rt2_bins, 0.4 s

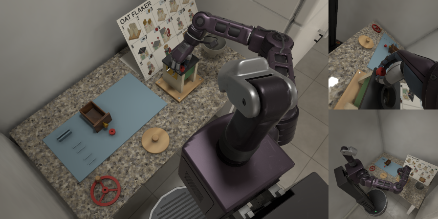R 488 -190 176, 0 0 -100, -12 99 0, 19, tips 13 22 104, 20 53 105, 6 54 105, -8 34 54, -18 33 49. Base. Camera -40 212 1001, 42 -26 -87, -52 -85 0

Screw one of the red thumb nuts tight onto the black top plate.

0 128 128 128 128 128 65 245 129 128 128 128 127 128 128 127 128 128 128 126 128 129 127 128 128 128
